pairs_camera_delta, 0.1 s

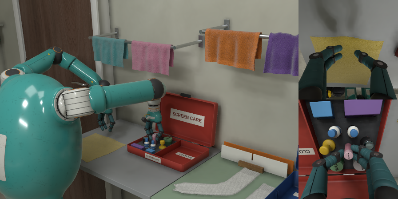R 28 192 1956, 3 95 31, -75 -18 64, 12, tips 0 -16 145, 12 14 146, -12 11 146. L -229 155 2073, 4 95 31, 74 18 -65, 29, tips 0 24 146, 12 -22 147, -12 -23 147. Base. Camera 846, -4 -95 -31

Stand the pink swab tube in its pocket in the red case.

R: position x=+0 y=+4 z=+1 rotation rx=+0.0 ry=+0.0 rz=+0.0 grip=-12 thumb thumb_x=+0 thumb_y=+5 thumb_z=-1 index index_x=+0 index_y=-6 index_z=-2 middle middle_x=+0 middle_y=-3 middle_z=-1 | L: position x=+0 y=+0 z=+0 grip=-1 thumb thumb_x=+0 thumb_y=-1 thumb_z=+0 index index_x=+0 index_y=+0 index_z=+0 middle middle_x=+0 middle_y=+1 middle_z=+0
